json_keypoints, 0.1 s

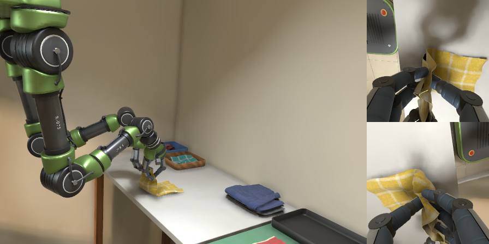R 521 -50 886, 3 24 -97, -97 22 2, 0, tips 0 -11 144, 12 -1 145, -12 1 146. L 527 38 887, -2 -17 -98, 100 -2 -2, 0, tips 0 5 143, 12 -7 143, -12 -4 146. Base. Camera -96 -1167 1376, 55 81 -20, 83 -55 6
{"right": {"points": [517.3, -79.5, 1002.3, 531.2, -52.7, 885.7, 511.7, -48.3, 886.1], "thumb": [0.0, -11.2, 143.6], "index": [11.5, -0.6, 145.1], "middle": [-11.5, 1.0, 145.6]}, "left": {"points": [529.4, 58.8, 1005.2, 536.7, 37.8, 886.8, 516.7, 38.3, 887.2], "thumb": [0.0, 5.3, 142.6], "index": [11.5, -7.3, 143.2], "middle": [-11.5, -3.6, 146.4]}, "base": [0.0, 0.0, 0.000]}

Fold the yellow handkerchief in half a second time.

{"right": {"points": [548.4, -85.8, 999.9, 549.8, -57.4, 882.8, 530.4, -53.0, 885.4], "thumb": [0.0, 8.0, 133.6], "index": [11.5, -15.3, 137.0], "middle": [-11.5, -14.1, 137.2]}, "left": {"points": [560.5, 55.3, 1001.7, 554.4, 36.7, 882.9, 534.6, 37.1, 885.6], "thumb": [0.0, -13.3, 132.2], "index": [11.5, 2.3, 138.4], "middle": [-11.5, 16.8, 135.9]}, "base": [0.1, 0.1, 0.000]}
